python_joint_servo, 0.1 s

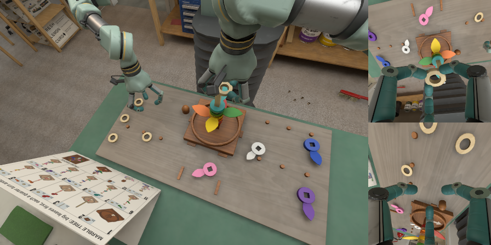R joints 88 57 -97 122 -124 84 57, 448 -232 115, 16 17 -97, -96 27 -11, 53, tips 0 -35 136, 29 17 135, -30 17 136. L joints 104 22 -81 102 -119 125 -30, 447 56 300, 0 0 -100, 35 -94 0, 32, tips 0 29 133, 13 -8 128, -24 -16 133. Torso joints 408. Base. Camera 734 93 684, -40 -25 -88, -37 92 -10
right.servo_j([1.538, 0.998, -1.687, 2.127, -2.166, 1.470, 0.987])
right.gripper.move(0.053)
right.move_thumb(0.000, -0.035, 0.136)
right.move_index(0.029, 0.017, 0.135)
right.move_middle(-0.030, 0.017, 0.136)
left.servo_j([1.810, 0.378, -1.419, 1.788, -2.069, 2.178, -0.524])
left.gripper.move(0.032)
left.move_thumb(0.000, 0.029, 0.133)
left.move_index(0.013, -0.008, 0.128)
left.move_middle(-0.024, -0.016, 0.133)
torso.move(0.408)
base.move(0.000, 0.000, 0.000)

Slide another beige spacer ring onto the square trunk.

right.servo_j([1.527, 1.039, -1.749, 1.894, -2.097, 1.486, 0.695])
right.move_thumb(0.000, -0.034, 0.135)
right.move_index(0.030, 0.017, 0.135)
right.move_middle(-0.030, 0.017, 0.135)
left.servo_j([1.856, 0.345, -1.379, 1.825, -2.014, 2.208, -0.532])
left.gripper.move(0.020)
left.move_thumb(0.000, 0.026, 0.131)
left.move_index(0.018, -0.011, 0.131)
left.move_middle(-0.021, -0.009, 0.131)
